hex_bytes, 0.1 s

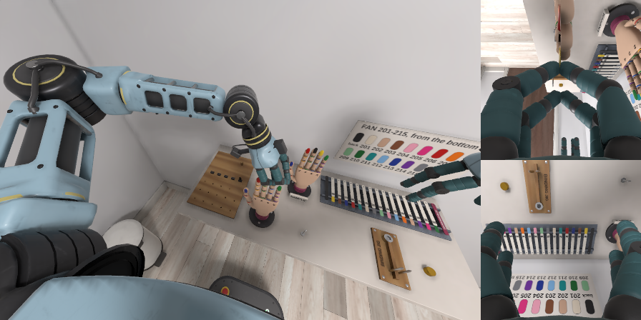R 430 302 160, 0 100 0, -94 0 33, 112, tips 19 -66 131, 19 66 131, -19 66 131, -19 -66 131. L 105 354 246, 47 87 -17, 34 0 94, 0, tips 18 5 131, 19 -8 131, -19 -6 130, -19 6 130. Base. Camera 618, 0 75 66, 100 0 0

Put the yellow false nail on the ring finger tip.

800800800800800800000800800800800800800800800800800800800800800800800800800FEC8008348148007A68278007B9820800847820800800800
